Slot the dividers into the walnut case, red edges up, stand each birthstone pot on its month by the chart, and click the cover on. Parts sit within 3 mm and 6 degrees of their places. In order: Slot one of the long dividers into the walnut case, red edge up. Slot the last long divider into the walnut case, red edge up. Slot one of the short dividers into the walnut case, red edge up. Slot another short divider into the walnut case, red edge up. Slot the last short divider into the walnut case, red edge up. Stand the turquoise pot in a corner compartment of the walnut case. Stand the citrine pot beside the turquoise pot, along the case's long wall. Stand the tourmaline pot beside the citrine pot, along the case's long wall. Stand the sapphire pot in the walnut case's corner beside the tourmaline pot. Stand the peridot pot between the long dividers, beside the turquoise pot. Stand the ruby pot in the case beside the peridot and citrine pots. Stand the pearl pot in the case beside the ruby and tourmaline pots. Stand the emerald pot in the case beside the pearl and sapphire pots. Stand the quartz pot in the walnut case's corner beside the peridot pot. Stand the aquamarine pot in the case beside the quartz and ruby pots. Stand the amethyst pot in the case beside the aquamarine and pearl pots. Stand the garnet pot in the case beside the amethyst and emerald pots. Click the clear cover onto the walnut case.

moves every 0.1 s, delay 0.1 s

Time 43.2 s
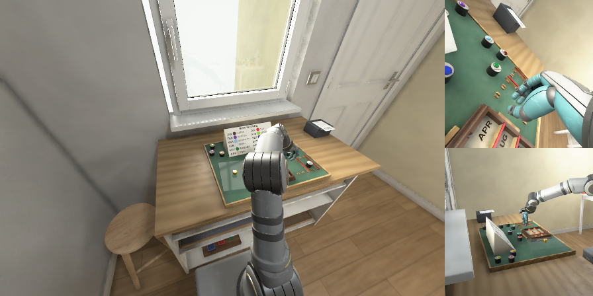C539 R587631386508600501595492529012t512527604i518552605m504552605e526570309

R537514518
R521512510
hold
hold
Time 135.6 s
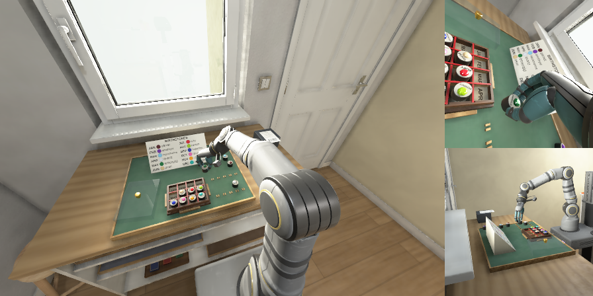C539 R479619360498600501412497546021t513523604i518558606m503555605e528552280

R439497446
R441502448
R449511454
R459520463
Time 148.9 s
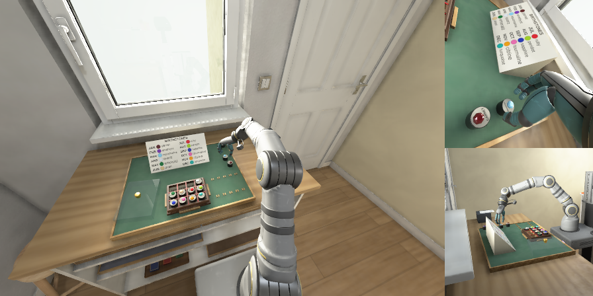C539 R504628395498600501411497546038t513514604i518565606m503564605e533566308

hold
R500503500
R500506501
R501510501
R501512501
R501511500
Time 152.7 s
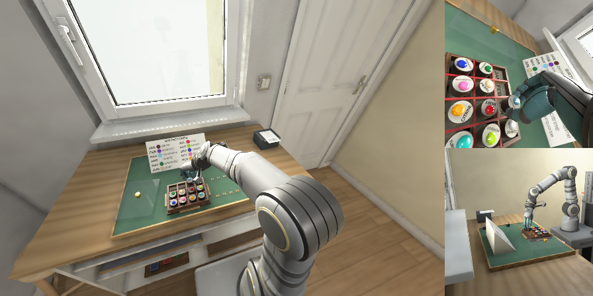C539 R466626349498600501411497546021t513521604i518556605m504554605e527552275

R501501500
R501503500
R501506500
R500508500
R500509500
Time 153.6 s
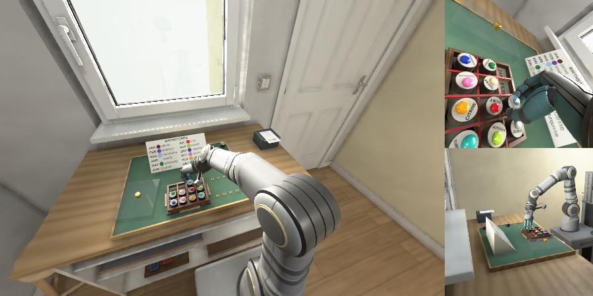C539 R466629349498600501411497546021t513521604i518556605m504554605e526552276

Rt500499500i500501500m500501500
Rt500499500i500501500m500501500
Rt500498500i500502500m500502500
Rt500498500i500502500m500503500
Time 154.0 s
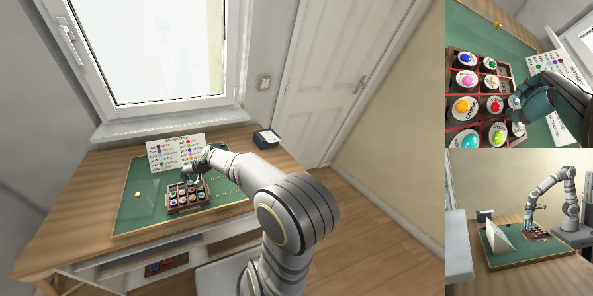C539 R466630349498600501411497546024t513520604i518558605m503555605e526552276

Rt500496500i500504500m500504500
Rt500495500i500503500
Rt500498500i500501500m500504500
hold
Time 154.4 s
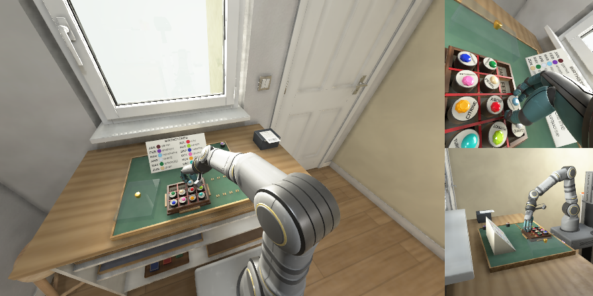C539 R466630349498600501411497546033t513516604i518562605m503560605e526552276

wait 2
R500497500
R500493501
R501487502500501500500
R503481506500502500500t500498500i500503500m500503500
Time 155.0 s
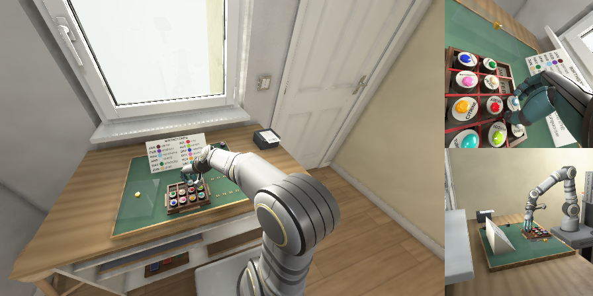C539 R466629349498600501411497546033t513516604i518561605m503562605e526552276

R508479516500507500500
R515480530500512500500m500502500
R523486549500520500500
R531492564500526500500
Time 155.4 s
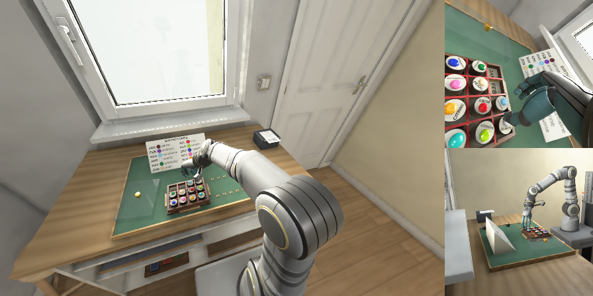C539 R469623354498600502415497553037t513514604i518564605m503564605e527552277

R537496576500531500500
R540498582500534500500
R542500585500535500500
R542501586501535500500
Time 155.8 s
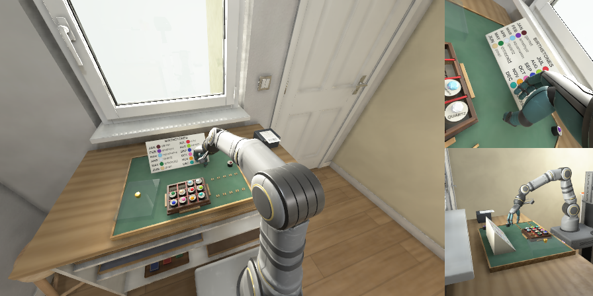C539 R478621374499600501433498574037t513514604i518564605m503564605e526554286

R542505587501535500500
R541509586501535500500
R539514581501533500500
R535517572501530499500
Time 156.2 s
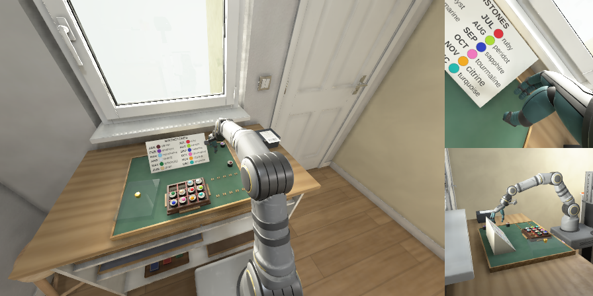C539 R490622400499600501465499594037t513514604i518564605m503564605e522562302

R527516555502523499500
R518513539502516499500
R510508522501509500500
R505504511501505500500
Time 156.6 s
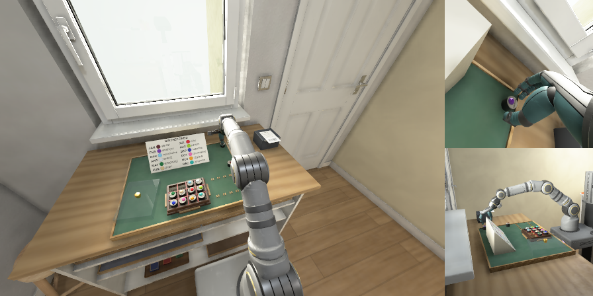C539 R500628421500600502493498600037t513514604i518564605m503564605e518577317

hold
hold
hold
hold
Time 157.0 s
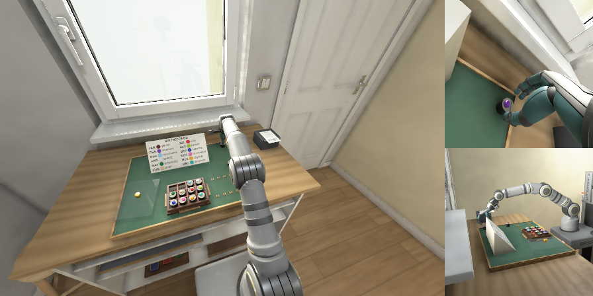C539 R501628423500600503496497600037t513514604i518564605m503564605e518578318

R500503500
R500506500
R500510500
R500512500
R500511500
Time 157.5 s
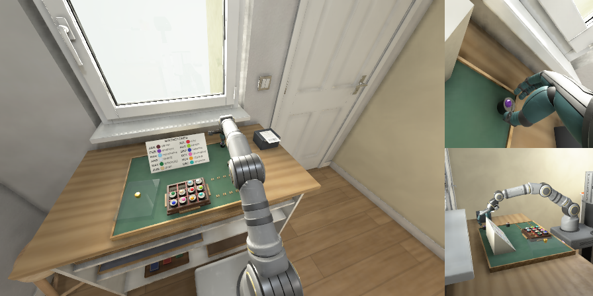C539 R501630423500600503496497600037t513514604i518564605m503564605e517578318

R500509500t500503500i500497500m500497500
Rt500506500i500495500m500495500
Rm500495500
R501501500t500504500i500495500m500495500
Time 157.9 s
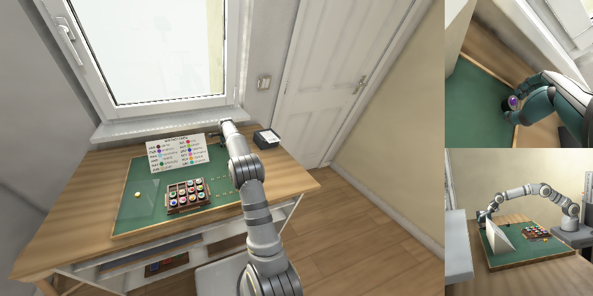C539 R500633423500600503496497600030t513518604i518561605m503561605e517578318

Rt500504500i500495500m500495500
Rt500504500i500495500m500495500
Rt500499500i499500500m500495500
Rt500501500i499498500m500499500
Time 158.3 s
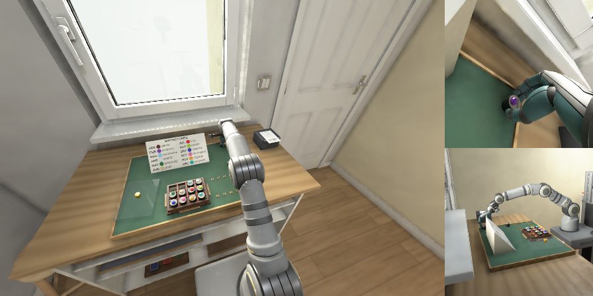C539 R501633423500600503496497600023t513520605i518557606m503556605e517578318

Rt501508498i499494498m500499499
Rt501514497i500491498m500498499
R500499499t501512497i500493498
R499492498500499500500i500492498m500497499
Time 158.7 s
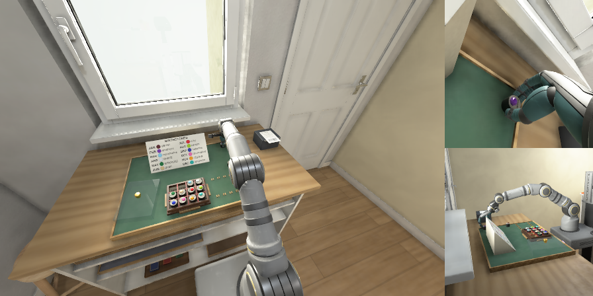C539 R501633423500600503496497600022t513521604i518556605m503555605e517578318

R497484495500498500500
R491471485500494500500
R484463472500489500500t501512498
R474465455500482500500t501512497i499491498m501496499
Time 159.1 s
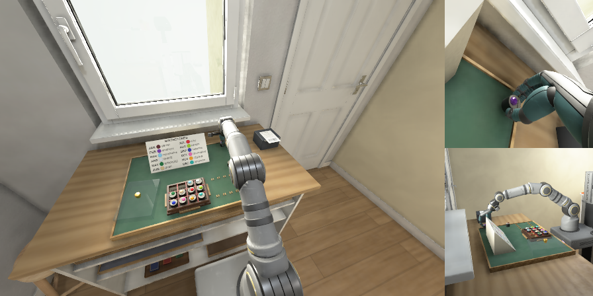C539 R500630421500600503494497600022t513522604i518557605m503555605e517576317

R466474439500476500500
R459485428500472500500t501513496i499490497
R455493421499469500500t501515496i500489497m500495498
R453497419499468500500
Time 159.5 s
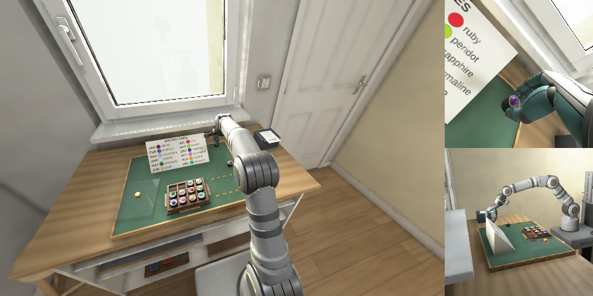C539 R489620402499600503469497595021t513522604i517556605m504555605e521561300

R453499418499467500500
R453500417499467500500
R454500418499467500500
R454500419499468500500
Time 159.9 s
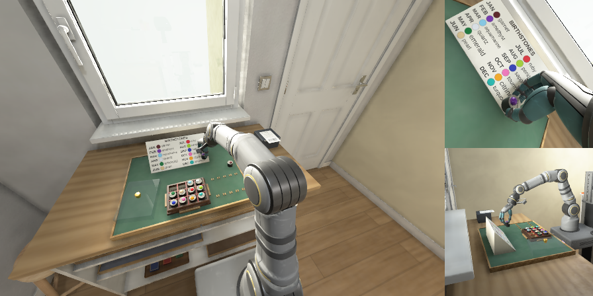C539 R476620380499600503442497581021t512522604i518556606m503554605e524555289

R456501423499469500500
R462506433499473500500
R469511446499478500500
R479516464499485500500
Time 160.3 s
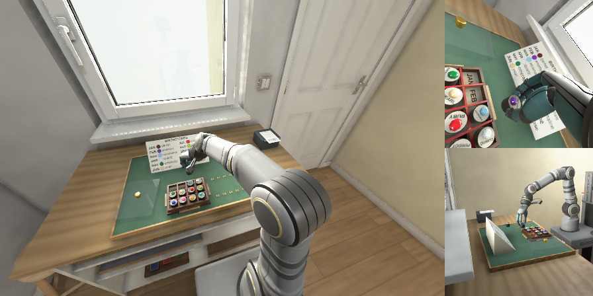C539 R462621354498600502417497555021t512522604i518556606m503554605e526552277

R488517479
R495514490
hold
R500503499500499501500
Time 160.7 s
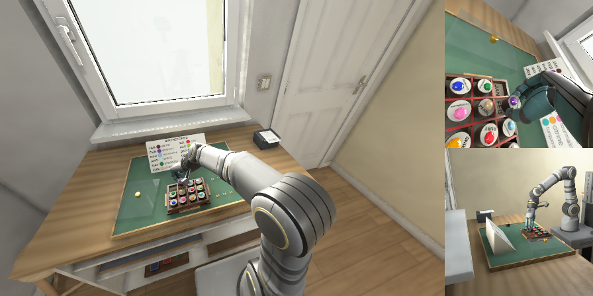C539 R457625346498600501412498547021t512522604i518556606m503554605e525552276

hold
hold
hold
hold
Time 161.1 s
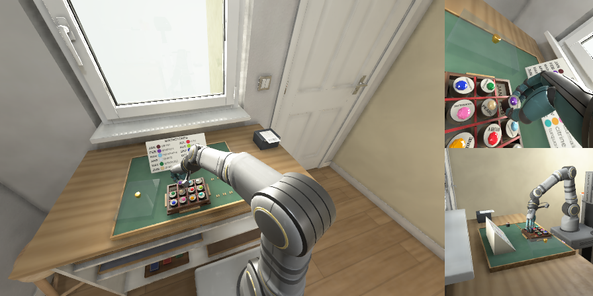C539 R457626346497600501411497546021t512522604i518556606m503554605e525552276

R500501500
R500503500
R500506500
R500509500
R500509501
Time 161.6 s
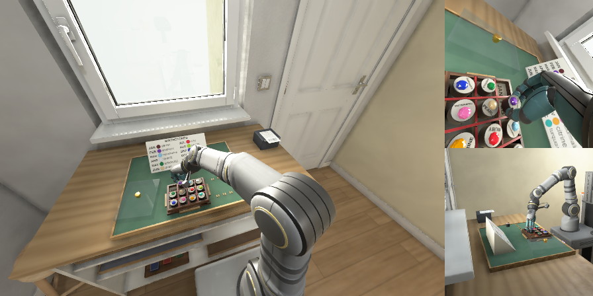C539 R457627346497600501411497546021t512522604i518556606m503554605e525552277

R500509501
hold
R501504500t501511497i499492498m500497499
Rt500504499i500497499m500499499
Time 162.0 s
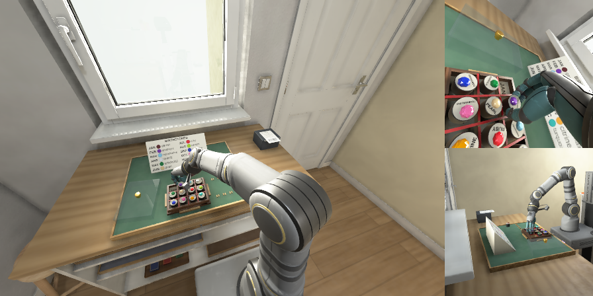C539 R457630346497600501411497546021t512522604i518556606m503554605e525552278

Rt500499500i500501500m500501500
Rt500499500i500501500m500501500
Rt500498500i500502500m500502500
R500500501t500498500i500502500m500503500
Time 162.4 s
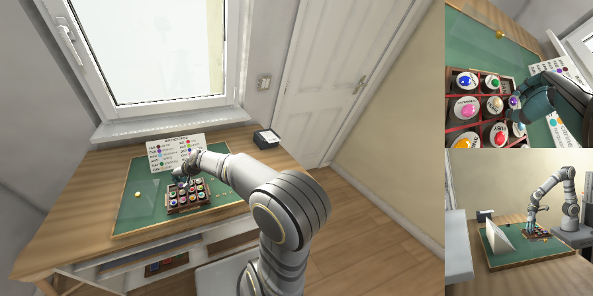C539 R457630346497600501411497546025t512520604i518558606m503556605e525552278

Rt500496500i500504500m500504500
Rt500496500
Rt500496500
hold
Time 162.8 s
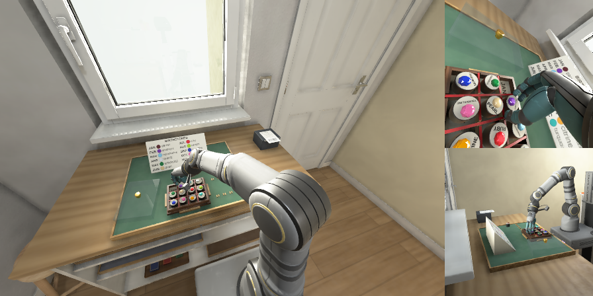C539 R457630346497600501411497546033t512516604i518562606m503560605e525552278

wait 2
R501500500
Rt501502500i499496500m500497500
Rt501505500i499494500m500495500
Ri500494500m500495500
R500500500t500505500i500493500m500495500
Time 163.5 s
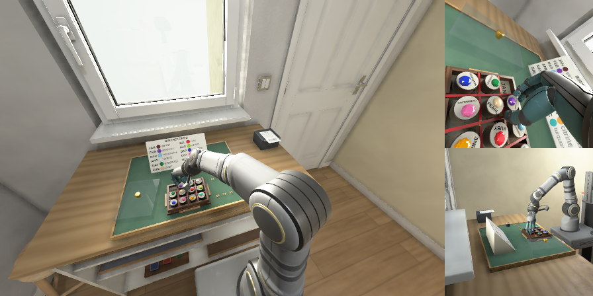C539 R457630346497600501411497546027t513518604i518558606m503557605e525552278

Rt500501500i500496500m500495500
Rt500499500i500499499m500495500
Rt500501500i500496499m500499500
Rt501508499i500493498m500499499
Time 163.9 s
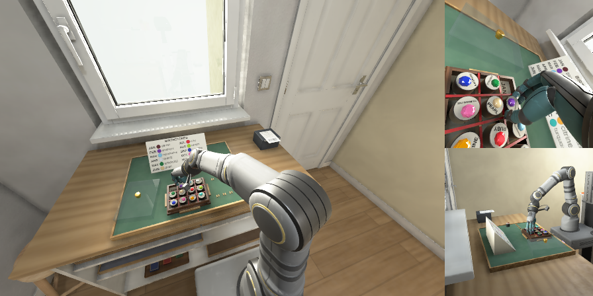C539 R457630346497600501411497546024t513518605i518556606m503552606e525552278

Rt501514497i499490497m500498498
Rt501516496i499489497m500496498
Ri499489497
Ri500488497
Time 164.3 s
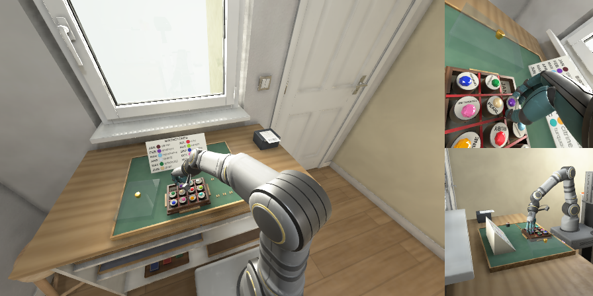C539 R457630346498600501411497546021t512520604i518555606m503552605e525552278

hold
Rt502515496
Ri499487496
hold
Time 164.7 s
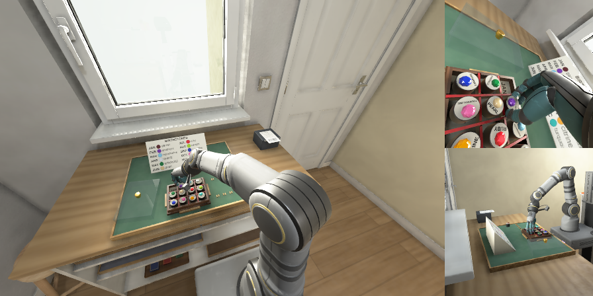C539 R457630346497600501411497546020t512520604i519555606m503552605e525552278

hold
R500500501
R500500502
R500500503
R500500503
hold
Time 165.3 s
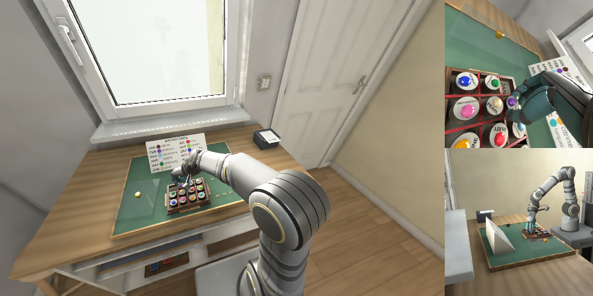C539 R457630346497600501411497546020t512520604i519554606m503552605e525552278

Rt502511497i498490497m501497499
Rt501504499i499497499m500499499
Rt500499500i500501500m500501500
Rt500499500i501501500m500502500
